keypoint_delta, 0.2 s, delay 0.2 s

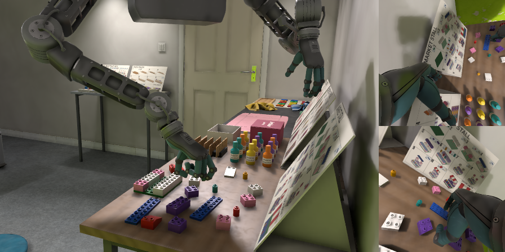R 19 334 791, 1 100 0, 88 -1 -47, 26, tips 16 19 107, 16 75 107, 6 44 74, -10 40 65. L 348 82 999, -16 89 43, -30 -46 83, 96, tips 15 12 123, 21 -106 124, 4 -106 125, -13 -107 122. Base. Camera 390, 0 22 97, 100 -2 0

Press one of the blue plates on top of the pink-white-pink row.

R539525454496501502503501496t500499500i500500501m500500501r500500501 L500500500500500500500500500 B500500500
